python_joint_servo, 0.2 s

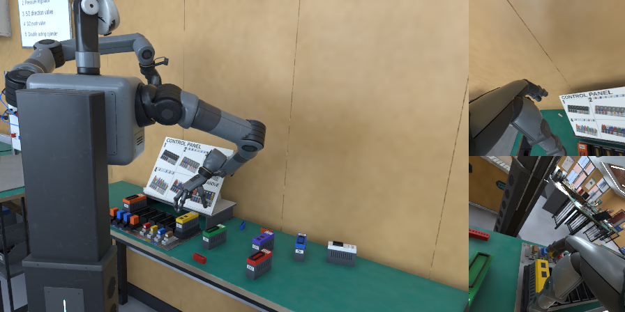R joints 27 69 -59 86 -67 69 65, 388 -254 130, -1 1 -100, -49 87 2, 96, tips 17 -13 122, 29 106 123, 6 107 125, -13 40 66. L joints 107 40 -75 76 -102 81 -120, 605 -52 551, 0 0 -100, -100 0 0, 96, tips 17 13 122, 29 -106 123, 6 -107 125, -18 -107 121. Torso joints 813. Base. Camera -993 -453 694, 97 2 -24, 4 -100 4
right.servo_j([0.464, 1.204, -1.031, 1.501, -1.166, 1.199, 1.132])
right.gripper.move(0.096)
right.move_thumb(0.017, -0.013, 0.122)
right.move_index(0.029, 0.106, 0.123)
right.move_middle(0.006, 0.107, 0.125)
right.move_ring(-0.013, 0.040, 0.066)
left.servo_j([1.864, 0.703, -1.308, 1.328, -1.775, 1.408, -2.092])
left.gripper.move(0.096)
left.move_thumb(0.017, 0.013, 0.122)
left.move_index(0.029, -0.106, 0.123)
left.move_middle(0.006, -0.107, 0.125)
left.move_ring(-0.018, -0.107, 0.121)
torso.move(0.813)
base.move(0.000, 0.000, 0.000)

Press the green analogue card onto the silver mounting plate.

right.servo_j([0.416, 1.285, -1.042, 1.491, -1.175, 1.302, 0.885])
right.move_index(0.030, 0.106, 0.124)
right.move_middle(0.006, 0.108, 0.125)
